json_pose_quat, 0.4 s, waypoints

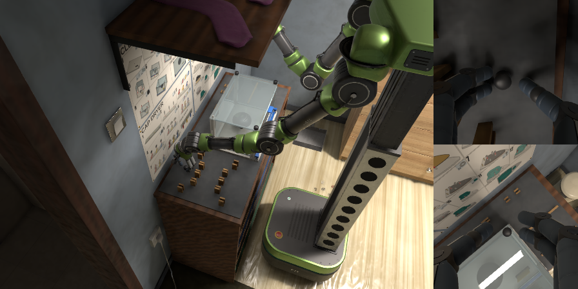R 600 -284 1162, 39 -27 -88, -57 -82 0, 30, tips 0 -24 146, 12 23 147, -12 23 147. L 672 236 828, 0 0 -100, 97 -25 0, 32, tips 0 25 146, 12 -24 147, -12 -24 146. Base. Camera 180 1062 2105, 24 -60 -76, -93 -36 0
{"right": {"position": [0.600, -0.284, 1.162], "rotation": [0.071, 0.925, -0.292, 0.230], "gripper": 0.030, "thumb": [0.000, -0.024, 0.146], "index": [0.012, 0.023, 0.147], "middle": [-0.012, 0.023, 0.147]}, "left": {"position": [0.672, 0.236, 0.828], "rotation": [0.000, 0.791, 0.612, 0.000], "gripper": 0.032, "thumb": [0.000, 0.025, 0.146], "index": [0.012, -0.024, 0.147], "middle": [-0.012, -0.024, 0.146]}, "base": [0.000, 0.000, 0.000]}

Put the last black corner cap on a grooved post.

{"right": {"rotation": [0.071, 0.925, -0.292, 0.231], "thumb": [0.000, -0.025, 0.146]}, "left": {"position": [0.671, 0.236, 0.827], "rotation": [0.000, 0.791, 0.612, 0.001], "gripper": 0.022, "thumb": [0.000, 0.020, 0.146], "index": [0.012, -0.019, 0.147], "middle": [-0.012, -0.019, 0.146]}}
